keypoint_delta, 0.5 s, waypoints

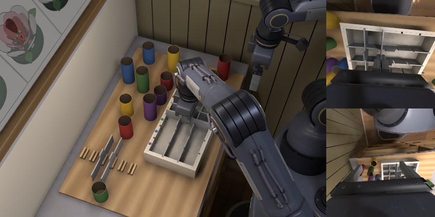R 256 922 776, -1 100 0, -35 0 -94, 110. L 64 1104 743, -1 100 0, -39 0 -92, 2. Base. Camera 1183, -1 82 58, 100 1 0

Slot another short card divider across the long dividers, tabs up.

R499500500501500501503501500 L500513500502501504499501496 B500500500
